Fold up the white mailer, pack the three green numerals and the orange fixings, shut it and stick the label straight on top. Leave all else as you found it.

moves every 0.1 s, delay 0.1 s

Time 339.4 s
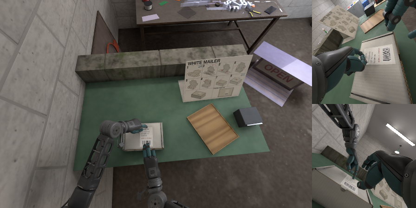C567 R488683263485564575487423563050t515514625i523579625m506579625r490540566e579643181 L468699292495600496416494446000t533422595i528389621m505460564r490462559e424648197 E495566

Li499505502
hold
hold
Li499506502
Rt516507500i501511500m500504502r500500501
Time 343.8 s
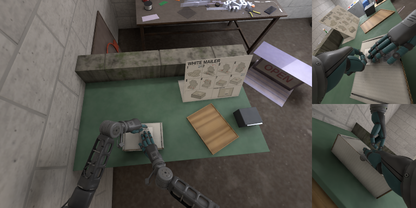C567 R488713268488595529462468587031t555604575i527644596m505655600r482645597e578645188 L468699292495600496417494445000t533422595i529390622m505460564r490462559e424648197 E495566

R500499499
hold
hold
Rm499498502
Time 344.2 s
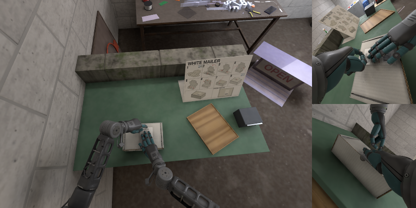C567 R488713268488595529463468587031t555604575i527644596m505654601r482645597e579645188 L468699292495600496416494445000t533422595i529390621m505460564r490462559e424648197 E495566

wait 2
R501501499m500498502
R501502499
R501503495m500497503 Li499508502
R501503487
R501503480
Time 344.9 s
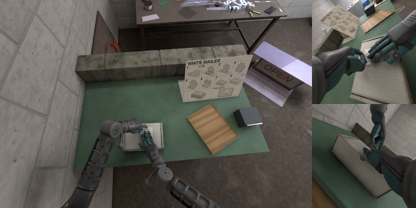C567 R488713267488595529462468587031t555604575i527644596m504654600r482645597e579645187 L468699292495600496416494445000t533422595i529390621m505460564r490462559e424648197 E495566

R501503477m500497504
R501503478 Li499508503
R501502478m500496505
R501503478r500499501
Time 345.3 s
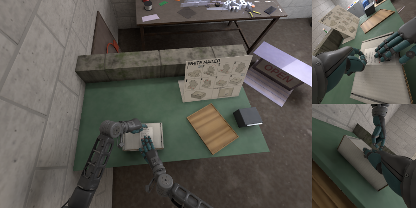C567 R489713259488595530463468587031t555604575i527644596m504655600r482645597e580643182 L468699292495600496416494445000t533422595i529390621m505460564r490462559e424648197 E495566

R501503478i500499501
R501503478m501495505 Li499507503
R501503477m501495506
R501503482r500499501
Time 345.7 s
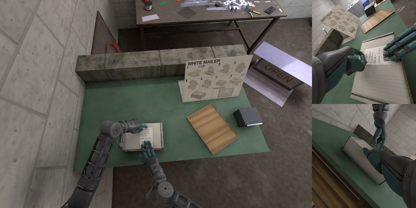C567 R489714252488595530463468587030t555604575i527644596m503654601r482645597e581642179 L468699292495600496416494445000t533422595i529390622m505460564r490462559e424648197 E495566

R500502489m502495506 Li499506502
R500502496 Li499507502
Rm502495505
Rr500499501 Li499506502
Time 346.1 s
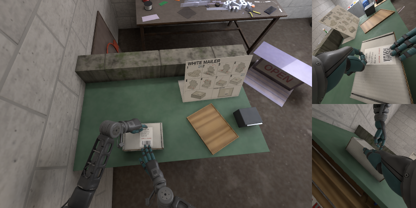C567 R490714248488595530463468587030t555604575i527643597m504654601r482645597e582641177 L468699292495600496416494445000t533422595i529390622m505460564r490462559e424648197 E495566

Rm502494506 L499502491498500504500
L500496480498500505500i498506502
Rm501494507 L501494472498500505500
Rm501494507 L501496470i500504501
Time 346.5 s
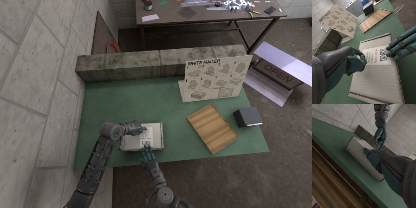C567 R490714248488595530463468587030t555604575i527643597m504654601r482645597e582641177 L468698285491599495417490445000t533422595i527396623m505460564r490462559e423648192 E495566

Rr500499502 L501499478i501496498
Rm501493507 L500501488i501494498
L500500497
Rr500498502 L500500500499500500500
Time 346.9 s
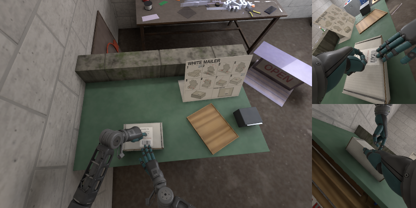C567 R490714248488595530463468587030t555604575i527643597m504654601r482645598e582641177 L468697280490599495417489445000t533422595i528391622m505460564r490462559e422647187 E495566

Rm501493507r500497503 L500500500
Rr500498502
Rr500499500 L500502499
Rm501493507 L500506499
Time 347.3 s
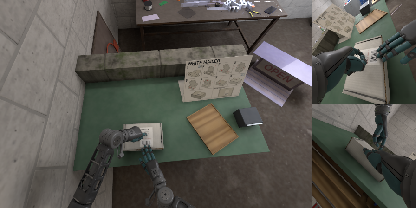C567 R489714248488595530463467587030t555604575i527643597m504653602r482644598e582641177 L468698280490599494417488446000t533422595i528391622m505460564r490462559e422647188 E495566

L500509499
Rr500499501 L500508499
Rm501493508r500498502 L499508498
L499506498i500499499
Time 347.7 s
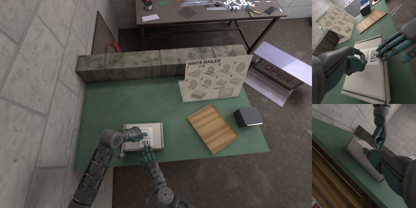C567 R489714248488595530463467587030t555604575i527643597m504653602r482644598e582641177 L468699280492600495417491446000t533422595i529391622m505460564r490462559e422647187 E495566

L499504498
Rm502493507 L500503498
hold
Rr501499502 Li500501501
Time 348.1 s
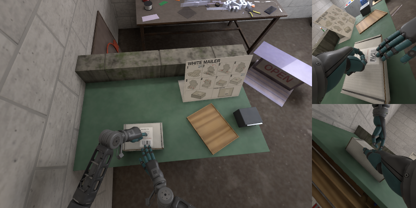C567 R489714248487594530463467587030t555604575i527643597m504653602r482643598e582641177 L468699280492600495417490445000t533422595i529390621m505460564r490462559e422647187 E495566

hold
hold
Rm501494507r500501500 L500503501
L500503505
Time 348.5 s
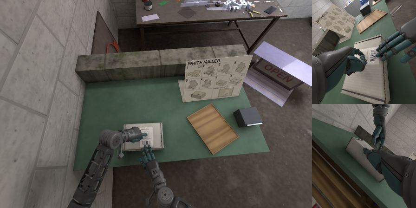C567 R489714248487594530463467587030t555604575i527643597m505653602r483644599e582641177 L468699280492600495417490445000t533422595i529390621m505460564r490462559e422647187 E495566

Rr500501499 L499503508
Rm502493507r500501499 L499503509
L499503510i497501501
L499503510
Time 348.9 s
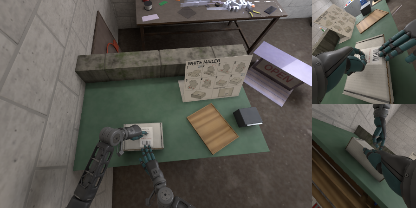C567 R489714248488595530463467587030t555604575i527643597m504654602r483646597e582641177 L468699283492599494416490446000t533422595i531389621m505460564r490462559e422647190 E495566

Rr500501499 L498503510
L498503510i496501500
Rm501493507 L498503510i496501500
L499503510i496502501
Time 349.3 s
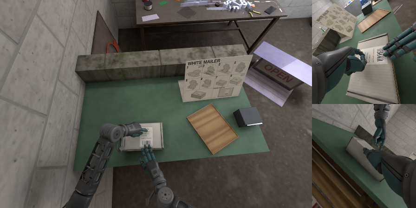C567 R490714248488595530463467587030t555604575i527643597m505654602r482647596e582641177 L468699287492600494416490446000t533422595i530388621m505460564r490462559e423647195 E495566

L499503508i496503501
Li496504502
hold
L498504500i497504501
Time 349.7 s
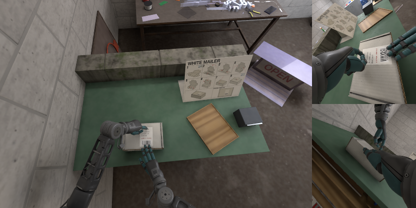C567 R490714248488595530463468587030t555604575i527643597m505654601r482647596e582641177 L468699290492600494416490446000t533422595i529389621m505460564r490462559e423648197 E495566

Li497503501
Rm501493508 Li497504501
hold
R504494497498499499500 L494496500
R510479494497498499500 L487482500500499502500
R521470493m500494506 L478473500i500502501
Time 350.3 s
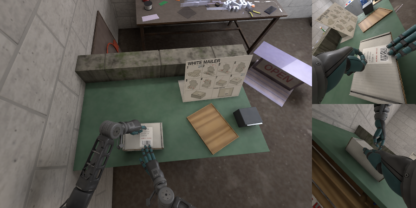C567 R491710247488595528462469587027t555604575i527643597m505648608r482647596e585639176 L465696289491599494417489446000t533422595i526393622m505460564r490462559e421647197 E495566

R532472494498498500500i500501500m499501498 L469474500i502498500
R542479494499498500500m499505494 L459480500500499501500i503498499
R547483494500497500500m499506494 L455483499i502498499e479493494
R550485493500497500500i500501499m500504496 L453485499e479493494
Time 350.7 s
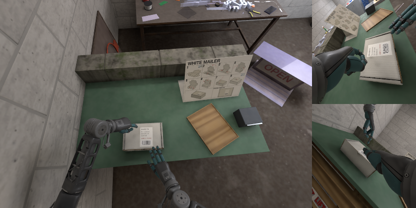C567 R507700244487596526459471586029t555604575i527644597m505652604r482647596e603630174 L450686289490599495417489445000t533422595i529391621m505460564r490462559e413645195 E495566

R551486494500497500500i500501498 L453486499e478491495
R550486493500498500500 L452485500e477490497
R550486493500498500500 L452485500e478490497
R539489495500498500500i500501498 L462489499
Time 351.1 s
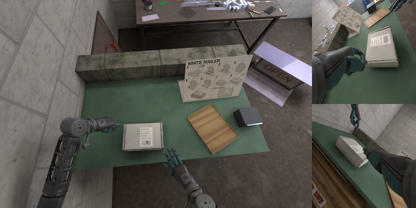C567 R528694241485596526456470585029t555604575i526643598m505653602r482647596e622614177 L430680289490599495417489445000t533422595i529390621m505460564r490462559e404641193 E495566

R520494498i500501498 L481495500
L495499500
L500500500500500500500
hold
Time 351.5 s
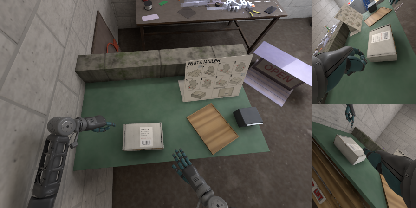C567 R533692241485596526455470584029t555604575i526641600m505653602r482647596e627610179 L425678289490599495417489445000t533422595i529390621m505460564r490462559e401640193 E495566

hold
hold
R500501501
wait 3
L517507496
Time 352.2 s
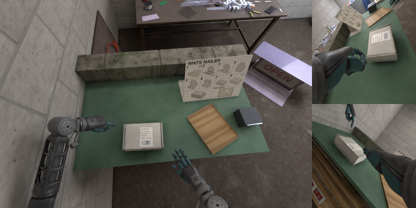C567 R533693241485596526455470584029t555604575i526641600m505653602r482647596e627610179 L426678289490599495417489445000t533422595i529390621m505460564r490462559e401640193 E495566

L533513492500500499500
R501500500 L543517489
L542517490500501499500
L541516491e521508493
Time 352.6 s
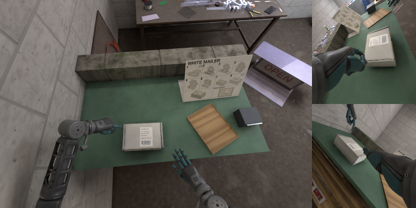C567 R533693241485596526455471584029t555604575i526641600m505653602r482647596e627610179 L436683286491599495417490445000t533422595i529390621m505460564r490462559e406642191 E495566

L539516491500500499500e522508492
L535517492
L529518493
L523519495
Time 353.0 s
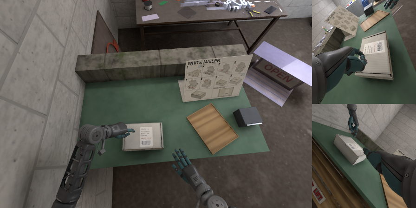C567 R533693241485596526455470584029t555604575i526641600m505653602r482647596e627610179 L454691282492600495417490445000t533422595i529390621m505460564r490462559e415645188 E495566

L517519496501500499500
L509512498
L503504499
hold
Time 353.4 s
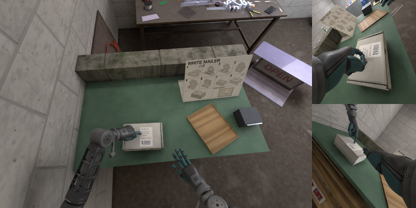C567 R533693241485596526455470584029t555604575i526641600m505653602r482647596e627610179 L460697281493600495417491445000t533422595i529390621m505460564r490462559e418646187 E495566

hold
L500501500
L500504500
L500507500
